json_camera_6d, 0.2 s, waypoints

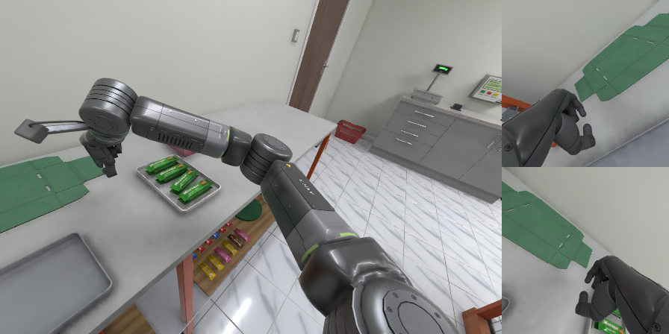R -359 9 469, -18 79 59, -77 -48 42, 8, tips 17 29 106, 18 62 108, 6 43 75, -10 40 67, -21 39 60. L -591 172 191, -18 79 58, 77 48 -42, 7, tips 18 -30 107, 18 -61 108, 6 -43 74, -10 -40 66, -21 -39 60. Base. Head -48 27. Camera 1228, 18 -80 -58
{"right": {"position": [-0.359, 0.009, 0.469], "rotation": [-0.613, 0.377, -0.694, -0.770, -0.481, 0.419], "gripper": 0.008, "thumb": [0.017, 0.029, 0.106], "index": [0.018, 0.062, 0.108], "middle": [0.006, 0.043, 0.075], "ring": [-0.010, 0.040, 0.067], "little": [-0.021, 0.039, 0.060]}, "left": {"position": [-0.591, 0.172, 0.191], "rotation": [0.614, -0.374, 0.696, 0.769, 0.483, -0.419], "gripper": 0.007, "thumb": [0.018, -0.030, 0.107], "index": [0.018, -0.061, 0.108], "middle": [0.006, -0.043, 0.074], "ring": [-0.010, -0.040, 0.066], "little": [-0.021, -0.039, 0.060]}, "base": [0.000, 0.000, 0.000], "head": [-0.838, 0.471]}

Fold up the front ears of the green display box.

{"right": {"position": [-0.397, 0.012, 0.495], "rotation": [-0.599, 0.381, -0.704, -0.780, -0.479, 0.403], "gripper": 0.006, "thumb": [0.017, 0.026, 0.106], "index": [0.019, 0.058, 0.107], "middle": [0.006, 0.043, 0.074], "ring": [-0.010, 0.040, 0.066], "little": [-0.021, 0.039, 0.059]}, "left": {"position": [-0.624, 0.168, 0.221], "rotation": [0.600, -0.384, 0.702, 0.778, 0.485, -0.400], "gripper": 0.005, "thumb": [0.018, -0.030, 0.105], "index": [0.019, -0.055, 0.105], "middle": [0.006, -0.043, 0.074], "ring": [-0.010, -0.040, 0.066], "little": [-0.021, -0.040, 0.059]}, "base": [0.000, 0.000, 0.000], "head": [-0.836, 0.470]}
